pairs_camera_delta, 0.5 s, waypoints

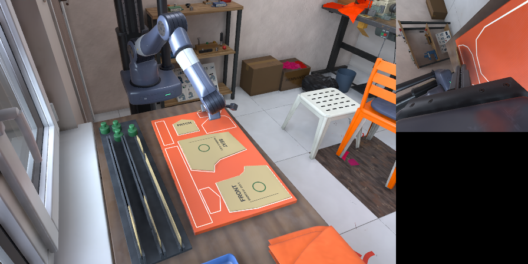R 57 -105 1236, 0 0 100, 22 98 0, 2. Base. Camera 1450, 0 -79 -61

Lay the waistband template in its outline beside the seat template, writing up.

position x=+0 y=+5 z=+2 rotation rx=-0.4 ry=-0.5 rz=-0.2 grip=+17
